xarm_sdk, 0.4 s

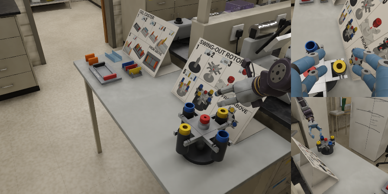R 627 -74 224, 36 -62 -70, -87 -50 0, 51, tips 18 -34 147, 18 33 146, -18 33 146, -18 -33 146. Base. Camera 792 602 680, 14 -80 -58, -99 -17 0
arm.set_servo_cartesian([627.2, -73.7, 224.1, -179.6, -45.5, -60.2])
arm.set_gripper_position(344)
arm.move_thumb(18.4, -33.7, 146.6)
arm.move_index(18.4, 33.3, 146.5)
arm.move_middle(-18.4, 33.1, 146.4)
arm.move_ring(-18.4, -33.2, 146.5)
base.move(0.0, 0.0, 0.0)

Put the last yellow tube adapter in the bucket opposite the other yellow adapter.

arm.set_servo_cartesian([610.4, -44.2, 264.3, -179.8, -45.5, -60.1])
arm.set_gripper_position(345)
arm.move_thumb(18.4, -33.3, 146.6)
arm.move_index(18.4, 33.0, 146.5)
arm.move_middle(-18.4, 32.7, 146.4)
arm.move_ring(-18.4, -32.9, 146.5)
base.move(0.1, -0.1, 0.0)
